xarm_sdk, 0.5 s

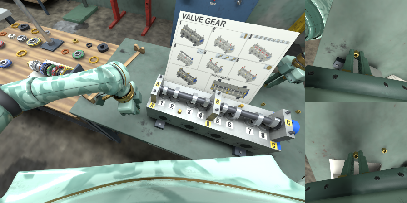R 468 -573 50, -1 20 -98, -100 0 1, 12. L 369 47 56, 0 -21 -98, 100 -6 1, 12. Base. Head -3 61. Camera 147 -4 518, 48 -3 -87, -6 -100 0
right.set_servo_cartesian([468.3, -573.4, 49.6, 179.6, 11.5, -90.1])
right.set_gripper_position(94)
left.set_servo_cartesian([368.7, 47.3, 55.5, 179.4, 12.2, 86.4])
left.set_gripper_position(95)
base.move(0.0, 0.0, 0.0)
head.move(-3.5, 60.9)

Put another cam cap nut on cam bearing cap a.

right.set_servo_cartesian([375.4, -574.5, 125.7, 179.3, 12.0, -97.7])
right.set_gripper_position(1)
left.set_servo_cartesian([383.9, 24.9, 172.0, 179.8, 12.0, 82.1])
left.set_gripper_position(1)
